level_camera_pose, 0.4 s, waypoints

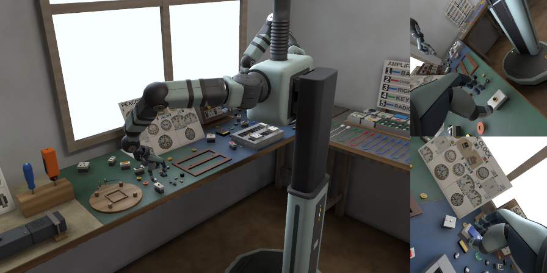R 94 614 1761, 0 100 -1, -82 0 57, 17, tips 13 24 104, 20 53 106, 5 54 105, -8 36 47. L -210 733 1282, 1 100 0, -74 1 -67, 35, tips 12 -16 104, 20 -63 105, 5 -63 105, -8 -34 56. Base. Camera 800, -1 40 92, 100 2 0
R523653690500600499418500557017t500500500i500500500m500500500r500500500 L448683571501600500426501433035t500500500i500500500m500500500r500500500 B500500500

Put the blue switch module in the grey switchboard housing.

R542654699500600499400500506002t502525491i498486495m500489495r500499501 L448683570500600500426500433034m500500501r500501499 B500500501
